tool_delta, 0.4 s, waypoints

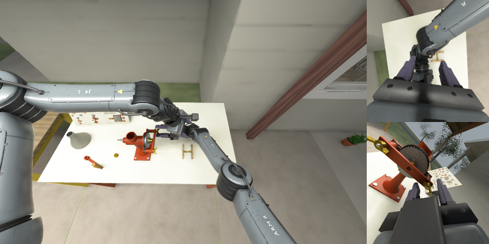R -150 640 337, -100 0 1, 0 -84 55, 46. L 15 509 278, 41 90 15, -27 27 -92, 60. Base. Camera 831, 0 85 53, 100 0 0

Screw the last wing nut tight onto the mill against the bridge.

R500500492500500499500 L500500500 B500500500
